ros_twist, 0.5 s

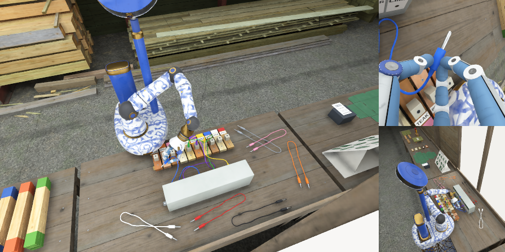R 358 137 161, 22 -69 -69, -77 -55 31, 6, tips 0 -22 146, 7 1 148, -2 1 145. Base. Camera 917 121 1092, -61 17 -77, 30 95 -3

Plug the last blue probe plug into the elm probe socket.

twist: {linear: {x: 0.046, y: 0.266, z: 0.031}, angular: {x: -0.45, y: 0.48, z: 0.86}}
gripper: {position: 0.017}
thumb: {thumb_x: 0.000, thumb_y: 0.000, thumb_z: 0.000}
index: {index_x: 0.000, index_y: 0.000, index_z: 0.000}
middle: {middle_x: 0.000, middle_y: 0.000, middle_z: 0.000}
cmd_vel: {linear: {x: 0.000, y: 0.000}, angular: {z: 0.000}}
